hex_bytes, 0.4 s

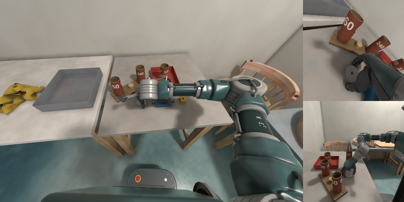R -62 473 359, 0 100 0, -36 0 93, 63, tips 15 8 125, 23 86 126, 6 86 125, -10 40 66, -22 39 60. Base. Camera 488, 0 79 61, 100 0 0

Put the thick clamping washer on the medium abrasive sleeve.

8008008008008008009397FF8328008007D27FF7FF7B27FD800800800800800800800800800
